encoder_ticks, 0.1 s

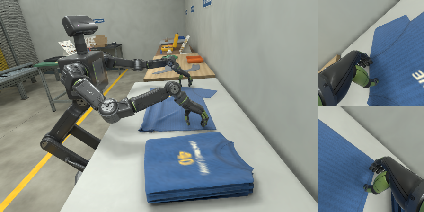R joints 59 37 -44 71 -135 68 -159, 657 -308 30, 1 0 -100, 100 -1 1, 51, tips 15 14 124, 21 79 125, 4 80 125, -13 81 121, -27 82 110. L joints 65 39 -56 69 51 -64 24, 660 301 27, 0 0 -100, -100 1 0, 51, tips 15 -14 125, 21 -80 126, 4 -80 126, -13 -81 122, -27 -83 109. Torso joints 329. Base. Camera 542 -1119 503, -7 91 -41, 100 4 -8
2720,2474,1546,2853,510,2825,236,51,15,14,124,21,79,125,4,80,125,-13,81,121,-27,82,110,2785,2497,1415,2837,2629,1317,2321,51,15,-14,125,21,-80,126,4,-80,126,-13,-81,122,-27,-83,109,329,0,0,2048

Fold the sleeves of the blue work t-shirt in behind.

2721,2476,1546,2855,511,2827,237,51,15,13,124,21,79,125,4,80,125,-13,80,121,-27,82,110,2784,2499,1416,2841,2628,1316,2323,51,15,-14,125,21,-80,126,4,-80,126,-13,-81,122,-27,-83,109,329,0,0,2048
